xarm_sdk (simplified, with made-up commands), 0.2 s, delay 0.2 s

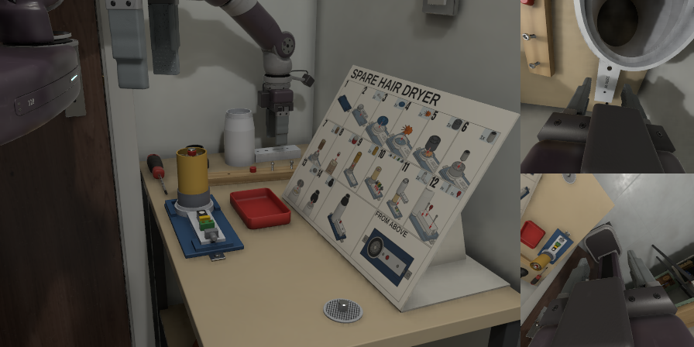R 316 -191 340, 1 0 -100, -25 -97 0, 71. L 493 510 57, 0 0 -100, -28 96 0, 57. Base. Camera 411 -738 429, 3 93 -35, 100 -3 0
right.set_servo_cartesian([315.8, -191.4, 339.7, 179.9, -0.4, -14.8])
right.set_gripper_position(645)
left.set_servo_cartesian([492.9, 510.5, 57.1, 179.9, -0.2, -163.8])
left.set_gripper_position(513)
base.move(0.0, 0.0, 0.0)

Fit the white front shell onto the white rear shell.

right.set_servo_cartesian([315.8, -191.3, 339.8, 180.0, -0.4, -14.8])
left.set_servo_cartesian([490.7, 509.4, 30.9, 179.9, -0.3, -163.3])
base.move(0.0, -0.1, 0.0)
